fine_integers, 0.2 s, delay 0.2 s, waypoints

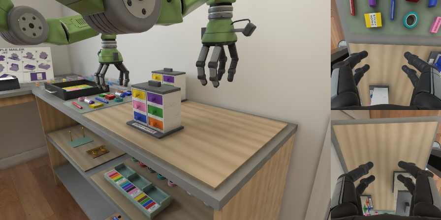R 499 -179 178, 4 0 -100, -100 0 -4, 55, tips 18 -36 147, 18 36 147, -18 36 147, -18 -36 146. L 440 288 110, 0 0 -100, 100 1 0, 82, tips 18 49 147, 18 -49 147, -18 -48 147, -18 49 147. Base. Camera 9 -479 275, 66 69 -32, 72 -70 -2
49880,-17935,17789,-22022,21923,-429,5518,1841,-3554,14668,1842,3564,14676,-1842,3566,14667,-1842,-3567,14620,44024,28808,11023,-22098,-22312,-72,8193,1842,4902,14689,1842,-4892,14659,-1842,-4830,14695,-1842,4886,14693,0,0,0

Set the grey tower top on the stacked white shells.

50150,-18247,17802,-21983,21908,-610,5473,1841,-3572,14669,1842,3598,14678,-1842,3597,14668,-1842,-3597,14622,43988,28843,11019,-22100,-22314,-64,8182,1842,4856,14685,1842,-4926,14658,-1842,-4794,14693,-1842,4948,14690,20,-7,0
